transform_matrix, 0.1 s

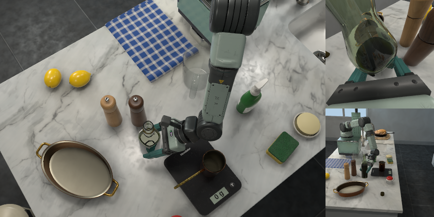R 500 260 78, 71 -40 -58, -50 -87 0, 68. Camera 633 513 1037, -23 -31 -92, -81 59 1
matrix: 0.501 -0.496 0.709 0.500 -0.289 -0.868 -0.404 0.260 0.816 -0.003 -0.578 0.078; gripper: 0.068

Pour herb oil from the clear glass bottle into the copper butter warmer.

matrix: 0.501 -0.496 0.709 0.502 -0.289 -0.868 -0.404 0.260 0.816 -0.003 -0.578 0.097; gripper: 0.058
